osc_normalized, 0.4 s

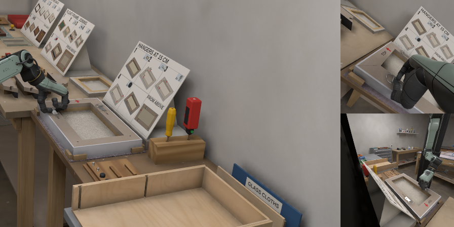R 504 113 38, 7 -2 -100, 96 -28 8, 3, tips 22 39 129, 24 70 131, 8 52 83, -14 49 73. Camera -582 -1372 783, 72 60 -36, 67 -73 12

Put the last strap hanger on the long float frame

[0.000, -0.001, -0.003, 0.000, 0.000, 0.000, 0.90, 0.000, -0.020, 0.000, -0.001, 0.028, 0.008, 0.000, 0.000, 0.000, 0.000, 0.000, 0.000]
